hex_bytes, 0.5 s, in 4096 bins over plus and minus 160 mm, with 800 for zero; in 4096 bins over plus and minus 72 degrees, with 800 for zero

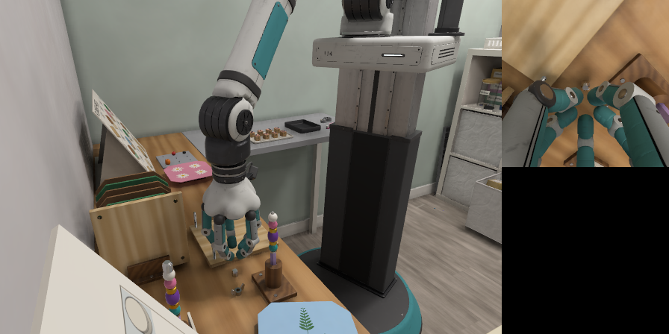R -41 379 508, 0 100 0, 22 0 -98, 19, tips 0 -17 146, 16 -5 146, 10 14 146, -10 14 146, -16 -5 146. Camera 444, -1 38 92, 100 2 0

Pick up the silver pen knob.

7FC7FA887800800800E17800800800800800800800800800800800800800800800
